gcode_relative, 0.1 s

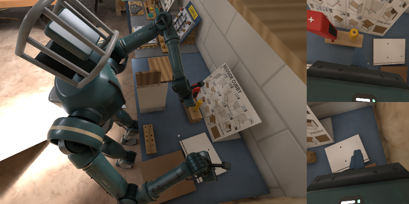R 600 -227 1007, 57 11 -81, 25 -97 5, 0. L 515 94 1023, 45 9 -89, 22 -97 2, 0. Base. Camera 338 -348 1712, -5 53 -85, 99 12 1

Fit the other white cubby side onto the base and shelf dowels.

T1 G91 G1 X12.1 Y-5.6 Z-20.2 A-0.6 B2.7 C2.0 S0.5
T2 G91 G1 X4.8 Y-14.5 Z-18.4 A0.1 B1.0 C1.8 S0.0
